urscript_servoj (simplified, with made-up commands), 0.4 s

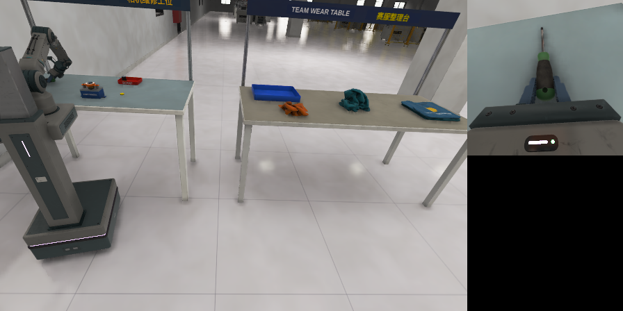R joints 0 58 6 72 56 48 71, 739 185 875, 21 69 -70, 95 -30 -1, 32. Torso joints 511. Base. Camera -1375 -693 1476, 80 -24 -55, -25 -97 6
servoj([0.0046, 1.0169, 0.0979, 1.2640, 0.9808, 0.8351, 1.2352])
rq_move(181)
set_torso([0.511])
set_base([0.000, 0.000, 0.0000])

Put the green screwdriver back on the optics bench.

servoj([0.0047, 1.0209, 0.0985, 1.2622, 0.9810, 0.8332, 1.2324])
rq_move(149)
set_base([0.000, 0.000, -0.0002])
